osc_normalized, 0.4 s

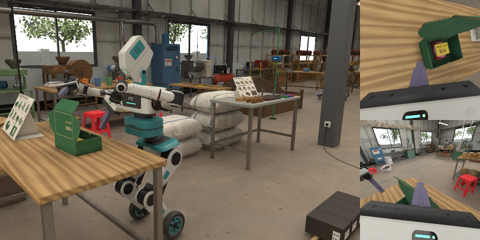R 589 -107 320, 68 69 -25, 65 -73 -21, 0. L 516 213 171, 23 -43 -87, -11 -90 41, 0. Base. Camera 1410 1633 556, -72 -67 -21, -68 73 0

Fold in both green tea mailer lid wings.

[0.004, -0.468, -0.155, -0.058, 0.609, -0.073, 1.00, 0.000, 0.000, 0.000, 0.000, 0.000, 0.000, 1.00, 0.000, 0.000, 0.000]
